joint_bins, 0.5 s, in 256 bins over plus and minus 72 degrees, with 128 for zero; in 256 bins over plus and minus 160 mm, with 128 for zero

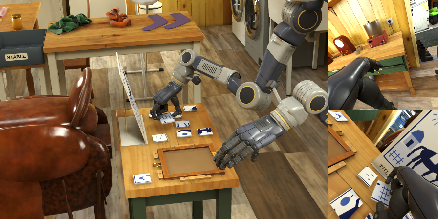R joints 13 33 57 79 7 -84 -69, 444 -495 51, 0 0 -100, 100 0 0, 29, tips 16 17 107, 16 78 108, 6 44 66, -10 41 59, -22 41 53. L joints 0 15 -1 120 6 -79 15, 511 150 235, 30 -26 -92, -95 -13 -28, 96, tips 15 12 123, 21 -106 124, 4 -106 125, -13 -107 122, -28 -104 102. Torso joints 689. Base. Camera 1104 1203 931, -33 -85 -42, -93 38 -4

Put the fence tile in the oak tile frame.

78 102 143 158 120 148 190 38 129 129 128 129 127 128 128 128 127 128 129 126 128 129 127 128 128 128 128 128 128 128 255 128 128 128 128 128 128 128 128 128 128 128 128 128 128 128 128 128 128 128
